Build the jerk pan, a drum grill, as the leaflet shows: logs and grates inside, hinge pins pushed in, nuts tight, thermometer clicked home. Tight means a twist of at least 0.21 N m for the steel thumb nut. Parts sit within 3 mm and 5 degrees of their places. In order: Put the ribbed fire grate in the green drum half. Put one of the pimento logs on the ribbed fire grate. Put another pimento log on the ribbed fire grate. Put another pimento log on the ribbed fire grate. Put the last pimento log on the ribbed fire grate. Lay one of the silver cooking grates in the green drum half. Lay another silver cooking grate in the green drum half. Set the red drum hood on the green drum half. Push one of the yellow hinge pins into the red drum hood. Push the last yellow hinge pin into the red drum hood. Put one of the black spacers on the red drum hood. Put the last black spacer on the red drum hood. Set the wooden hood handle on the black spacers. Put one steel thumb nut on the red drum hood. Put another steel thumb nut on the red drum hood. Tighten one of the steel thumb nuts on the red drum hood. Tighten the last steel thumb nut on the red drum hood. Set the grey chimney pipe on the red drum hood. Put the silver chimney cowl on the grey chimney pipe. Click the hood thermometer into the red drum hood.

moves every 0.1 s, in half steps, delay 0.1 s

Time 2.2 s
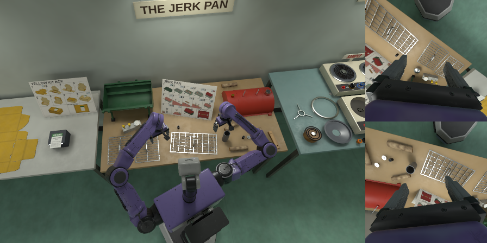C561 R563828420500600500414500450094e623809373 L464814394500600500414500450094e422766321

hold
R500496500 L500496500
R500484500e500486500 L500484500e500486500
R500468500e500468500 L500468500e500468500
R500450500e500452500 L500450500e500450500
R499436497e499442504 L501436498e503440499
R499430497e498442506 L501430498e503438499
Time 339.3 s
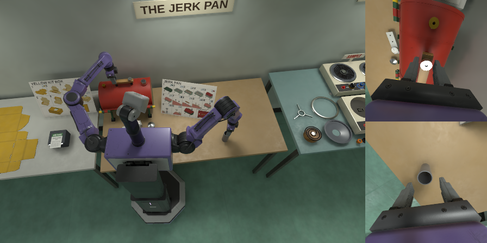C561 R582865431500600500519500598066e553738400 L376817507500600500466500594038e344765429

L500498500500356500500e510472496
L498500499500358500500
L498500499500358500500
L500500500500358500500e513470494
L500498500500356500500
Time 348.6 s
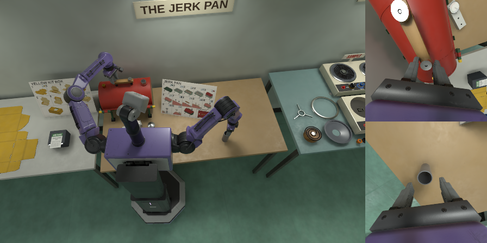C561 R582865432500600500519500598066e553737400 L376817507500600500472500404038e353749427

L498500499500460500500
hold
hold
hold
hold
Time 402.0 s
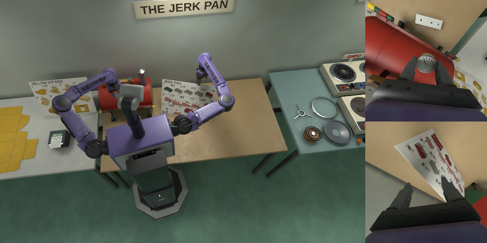C561 R534824513500600500437500422074e564777435 L383821481500600500415500448048e339750411

L450444538500448500500e513482499
L449446540499448502500e516482502
L449446540499448502500
L449448540500448500500
L449450542502448501500
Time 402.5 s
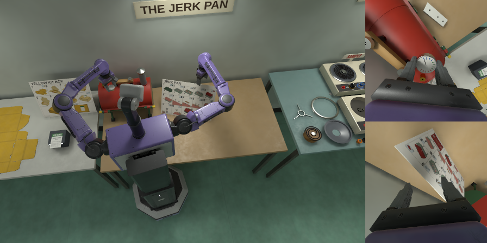C561 R534824513500600500437500422074e564777435 L373810489500600499439499421048e342747412

L447450541502448501500
L446452543502448501500
L446456543500448500500
L446462543500448500500e530510527
L449468542500448500500e529518531
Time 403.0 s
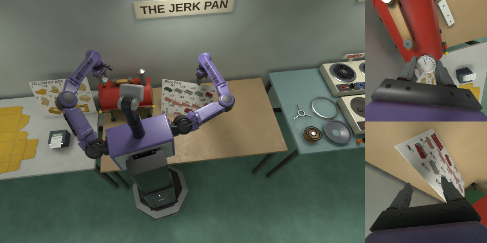C561 R534824513500600500437500422074e564777435 L363801497500600499471500404048e348746415

L453480537499448502500
L459490533502448501500
L469508524502450501500
L475520518502454501500
L485530511500464500500
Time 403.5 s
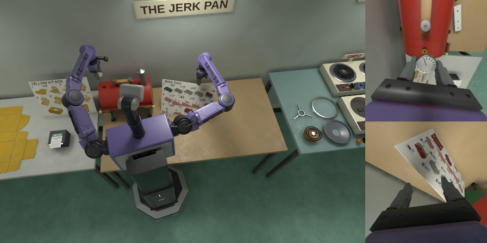C561 R534824513500600500437500422074e564777435 L355800504500600500506500400048e352749420

L491534505500474500500
L497534503
L500532500
L500522500
hold
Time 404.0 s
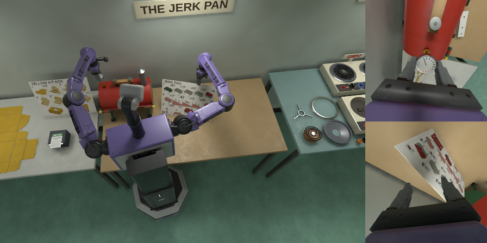C561 R534824513500600500437500422074e564777435 L354806505500600500517500402048e352751421

hold
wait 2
L499510497
L499522497
L499532497
L498536499
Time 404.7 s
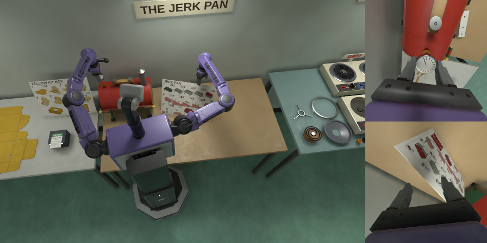C561 R534824513500600500437500422074e564777435 L354809504500600500517500401048e351751421

L498536499e489512500
L500536500e489514500
L501536498e489512500
L501536498e491512501
L499534497501500503500
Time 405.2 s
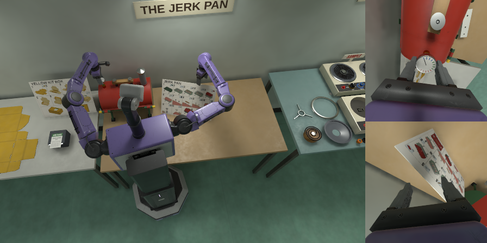C561 R534824513500600500437500422074e564777435 L354816504500600500517500401048e350754421

L501530498
L498526499
L500522500
hold
hold
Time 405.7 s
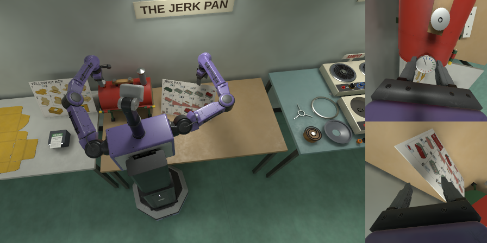C561 R534824513500600500437500422074e564777435 L354822504499600500517500401048e349755421

L500508500
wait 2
L500512500
L500518500
L500524500
L500528500
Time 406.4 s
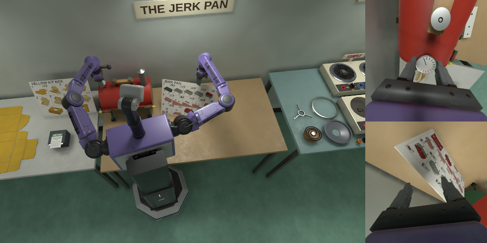C561 R535824513500600500437500422074e564777435 L354822504499600501517501402048e349755421

L500528500
L500530500
L500536500
L500540500
hold
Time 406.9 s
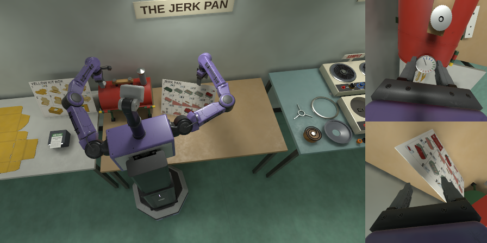C561 R535824512500600500437500422074e564777435 L354824504499600502517502402048e349755421

hold
hold
L500530500496500499500
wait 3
L500532500
L500534500
hold
hold
L500528500
L500522500
L500514500
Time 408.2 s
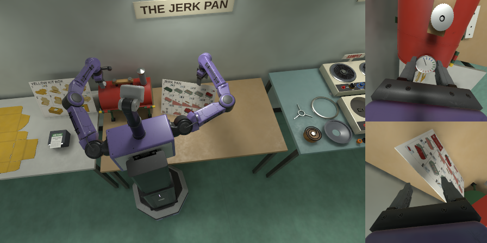C561 R535824512500600500437500422074e564777435 L354825504499600502517502402048e349756421

L500506500
L500500500
L500494500
L500492500
hold
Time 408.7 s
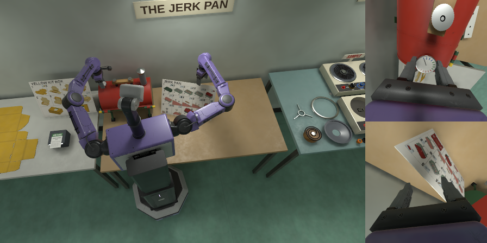C561 R534824513500600500437500422074e564778435 L354825504499600500517500402048e349756421

hold
hold
L500492500500500500518
hold
L501496498500500500500
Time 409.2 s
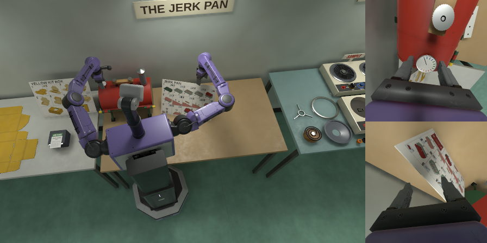C561 R534824513500600500437500422074e564777435 L354824504500600500517500402066e349755421

hold
hold
hold
hold
hold
L500482500
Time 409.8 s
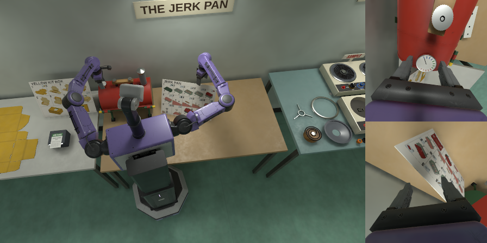C561 R534824513500600500437500422074e564777435 L354824504500600500517500402066e349755421

L498462495500502500500e495490491
L487446473500514500500
L471444443500528500500
L452460410500540500500
L440482385500546500500
